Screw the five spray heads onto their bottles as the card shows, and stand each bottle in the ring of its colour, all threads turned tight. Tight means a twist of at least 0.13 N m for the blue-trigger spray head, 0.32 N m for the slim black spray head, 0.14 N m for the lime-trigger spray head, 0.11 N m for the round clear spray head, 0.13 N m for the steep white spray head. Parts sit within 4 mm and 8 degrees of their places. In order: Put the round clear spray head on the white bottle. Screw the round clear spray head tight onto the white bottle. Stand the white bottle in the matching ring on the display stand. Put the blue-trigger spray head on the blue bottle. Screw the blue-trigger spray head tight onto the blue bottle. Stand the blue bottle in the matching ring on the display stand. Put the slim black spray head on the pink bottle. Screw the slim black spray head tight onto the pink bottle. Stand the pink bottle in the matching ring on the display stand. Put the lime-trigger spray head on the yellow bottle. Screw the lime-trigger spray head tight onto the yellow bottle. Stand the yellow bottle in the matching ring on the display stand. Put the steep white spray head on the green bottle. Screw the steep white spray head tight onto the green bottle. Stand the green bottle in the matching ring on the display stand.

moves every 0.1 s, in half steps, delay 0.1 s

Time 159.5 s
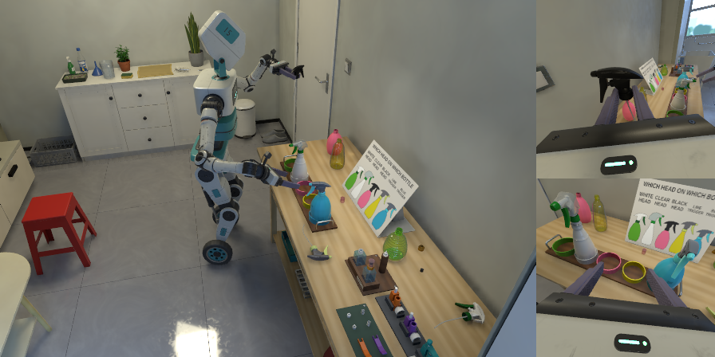C535 R521766631572554545550504414111e416749647 L537706814571517431431496428031e457751898

R521406552512492498500 L491452558504498499500
R522412560510494498500 L488468543508498499500
R522422573508494499500 L491484522
R523432581
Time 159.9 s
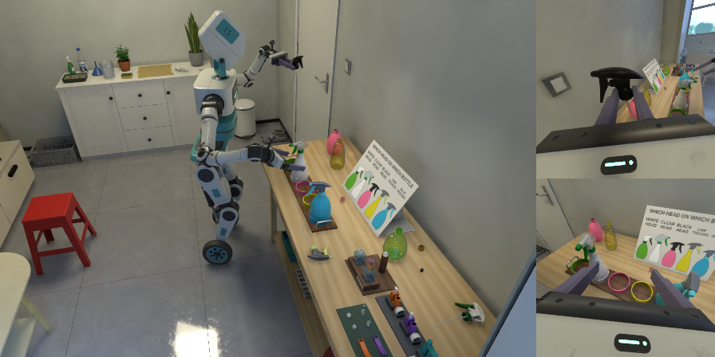C535 R526746643569549553555511417121e420742644 L536696825571519433431500427031e455744902

R524448589502498499500
R522460596500498500500 L500500500
R521472599497500499500
R522484601496502499500
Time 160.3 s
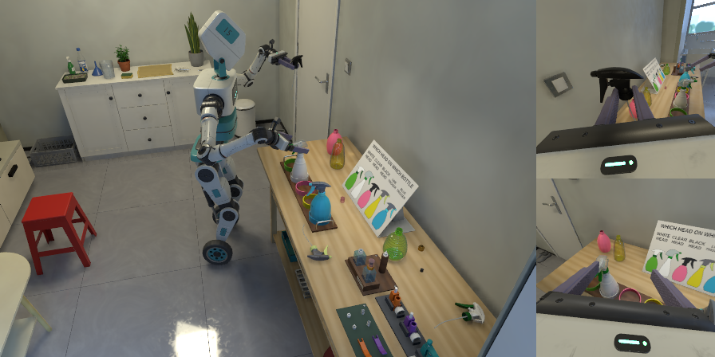C535 R531735663568549554556512418121e421738643 L535696825571519433431499427031e455743902

R522490603493502498500
R522492603493502498500
R520494597493502498500e516454490
R518496591493502498500e526470495
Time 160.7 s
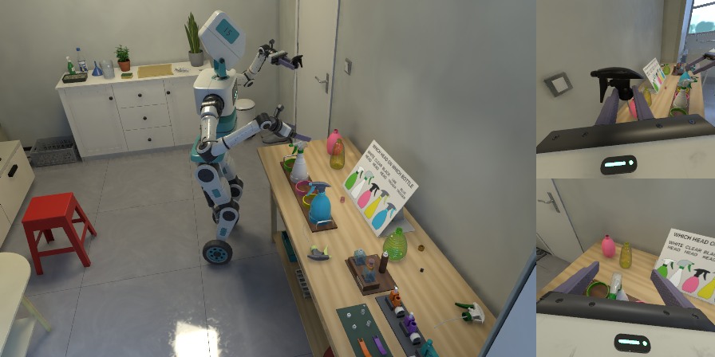C535 R535733686569552550555508417121e422732641 L535696825571519433431499427031e455743902

R518496591494504500500e558510509
R523494598494504500500e584538521
R525492604493502498500e599542532 L502500499
R523492604493502498500
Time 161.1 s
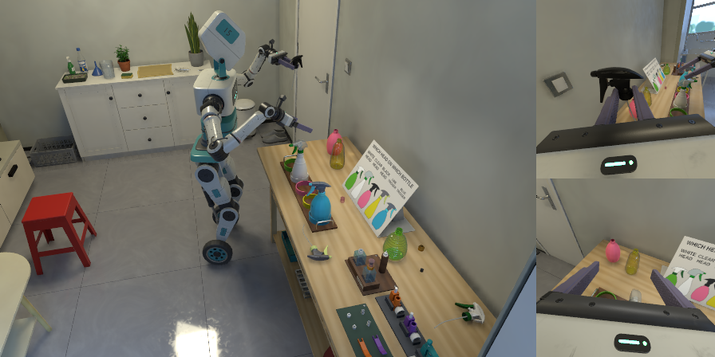C535 R540732707570555545552503415121e434732643 L535696825571519433431499427031e455743903

R522498603493502498500
R526504601494504500500
R533518597494504500500
R538532593496504499500
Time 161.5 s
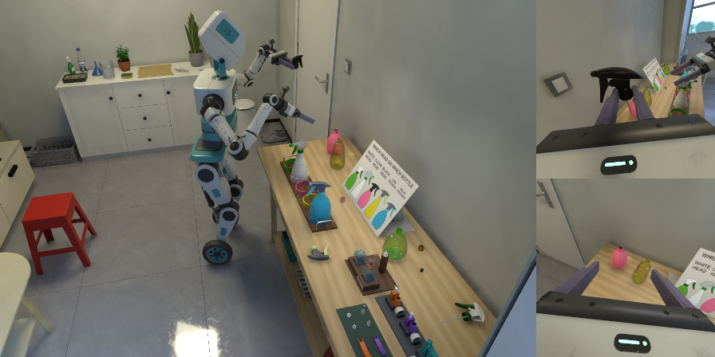C535 R545732729572557540550498413121e456738653 L536696825571519433431499427031e455743902

R542550581497504499500e556518556
R547564566498504501500e539524548
R549576548500504500500e521536541
R549586535504506499500e506544534
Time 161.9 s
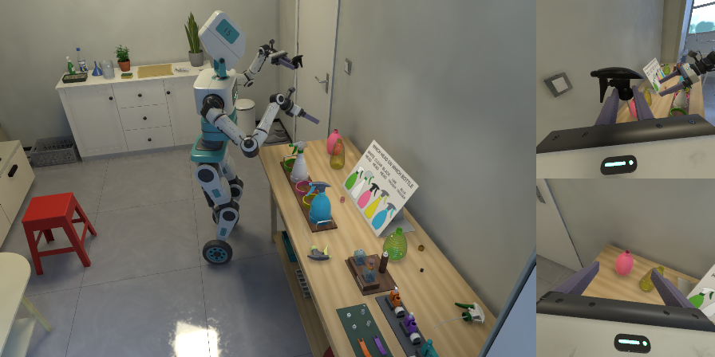C535 R555744746573558536547496412121e470743666 L535696825571519433431499427031e455743902

R551592524
R550596516504504499500
R549596512504504499500
R549596512504504499500
